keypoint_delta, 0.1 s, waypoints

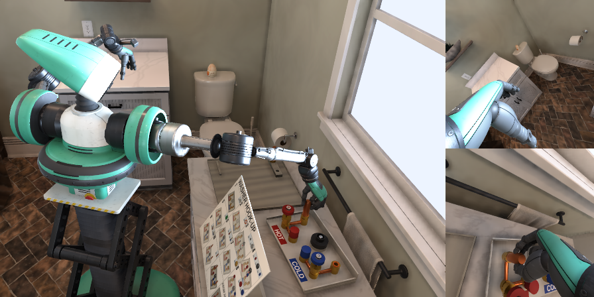R 379 963 1060, -27 96 8, 93 29 -24, 18, tips 10 30 124, 25 60 125, 7 66 126, -10 43 56, -22 42 51. L -394 647 1535, 0 100 0, -22 0 -97, 96, tips 15 12 123, 21 -106 124, 4 -106 125, -13 -107 122, -28 -104 102. Base. Camera 1884, 3 56 83, 100 -4 0

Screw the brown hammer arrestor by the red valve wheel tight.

R501501499494497503503500499t500497500i500503500m500503500r500500500l500500500 L500499499500501501500500501 B500500500
